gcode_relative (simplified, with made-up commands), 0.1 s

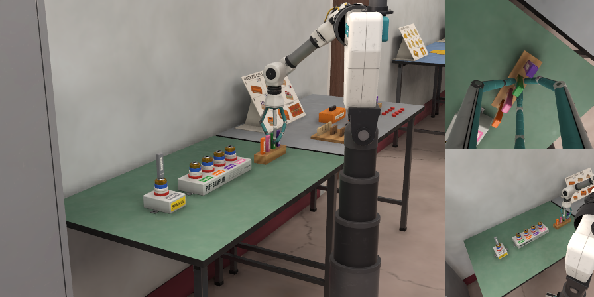R 299 -669 73, 0 0 -100, -92 39 0, 23, tips 0 -18 199, 15 9 199, -16 10 199. Base. Camera 181 1844 795, 13 -95 -29, -99 -13 -2

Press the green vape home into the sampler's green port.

G91 G1 X0.0 Y0.0 Z0.0 A0.0 B0.0 C0.0 S16.7
M100 (thumb) 0.0 1.3 0.0
M100 (index) -1.5 -1.3 0.0
M100 (middle) 1.0 -0.6 0.0
